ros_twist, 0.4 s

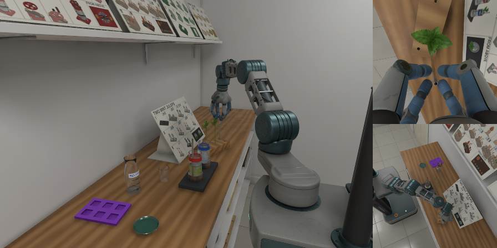R 411 -596 187, 8 -13 -99, 55 -82 15, 22, tips 0 -21 157, 20 0 157, 0 20 157, -20 0 157. Base. Camera 148 696 564, 32 -90 -31, -94 -33 -2

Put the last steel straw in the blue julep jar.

twist: {linear: {x: 0.000, y: 0.000, z: 0.000}, angular: {x: 0.00, y: 0.00, z: 0.00}}
gripper: {position: 0.010}
thumb: {thumb_x: 0.000, thumb_y: 0.019, thumb_z: 0.002}
index: {index_x: -0.021, index_y: 0.000, index_z: 0.000}
middle: {middle_x: 0.000, middle_y: -0.021, middle_z: 0.000}
ring: {ring_x: 0.021, ring_y: 0.000, ring_z: 0.000}
cmd_vel: {linear: {x: 0.000, y: 0.000}, angular: {z: 0.000}}
